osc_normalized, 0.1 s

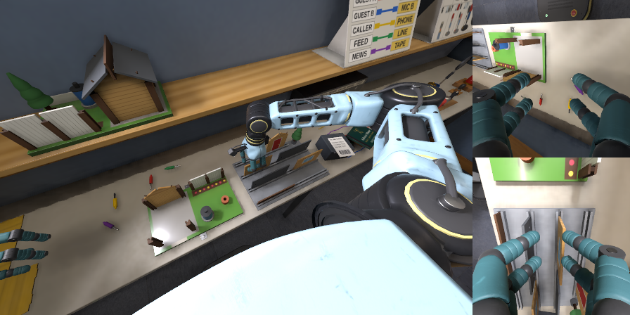R 392 -229 913, 2 0 -100, 100 1 2, 26, tips 19 -21 131, 19 21 131, -19 21 131, -19 -21 131. L 345 365 1002, 0 -50 -87, 0 87 -50, 49, tips 18 33 131, 19 -33 131, -19 -33 131, -19 33 131. Base. Head -26 54. Camera 118 -31 1412, 52 -26 -81, -44 -90 0

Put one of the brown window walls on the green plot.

[-0.026, -0.146, -0.009, 0.000, 0.000, 0.000, 0.53, 0.000, 0.000, 0.000, 0.000, 0.000, 0.000, 0.000, 0.000, 0.000, 0.000, 0.000, 0.000, 0.000, 0.000, 0.000, 0.000, 0.000, 0.000, 0.11, 0.000, 0.000, 0.000, 0.000, 0.000, 0.000, 0.000, 0.000, 0.000, 0.000, 0.000, 0.000, 0.000, 0.000, 0.000, 0.000, 0.000]
